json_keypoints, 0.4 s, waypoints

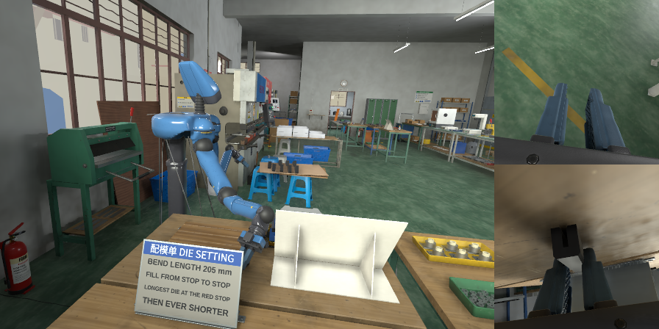R 312 -878 883, -44 -63 -64, 82 -58 0, 17. L 355 556 935, 67 31 -68, 42 -91 0, 23. Base. Camera 300 -1817 1484, 2 97 -22, 100 -2 4
{"right": {"points": [365.3, -802.8, 960.0, 297.3, -867.2, 882.7, 327.6, -888.5, 882.7]}, "left": {"points": [275.4, 519.2, 1015.9, 364.5, 537.0, 934.6, 346.4, 575.8, 934.5]}, "base": [0.0, 0.0, 0.000]}

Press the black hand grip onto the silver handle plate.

{"right": {"points": [366.6, -800.2, 999.1, 306.8, -870.6, 921.9, 323.4, -881.9, 921.9]}, "left": {"points": [275.4, 519.3, 1015.8, 364.5, 537.1, 934.5, 346.4, 575.9, 934.4]}, "base": [0.1, 0.0, 0.000]}
